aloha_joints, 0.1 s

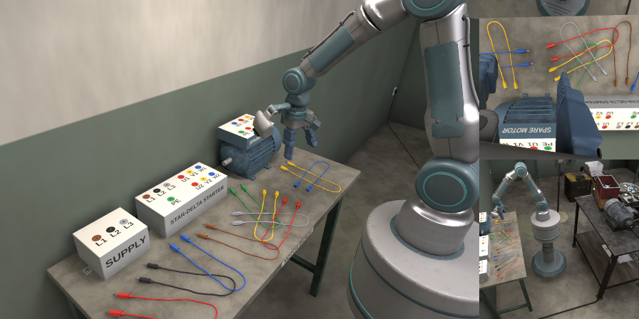R joints -13 16 121 0 43 13, 455 101 207, 0 0 -100, 0 100 0, 90. Torso joints 222. Base. Camera -196 765 731, 70 -50 -52, -56 -83 4
[-0.233, 0.286, 2.113, -0.001, 0.743, 0.233, 1.00, 0.222, 0.000, 0.000, 0.000]

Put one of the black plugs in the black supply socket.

[-0.233, 0.282, 2.107, -0.001, 0.752, 0.234, 1.00, 0.198, 0.000, 0.000, 0.000]
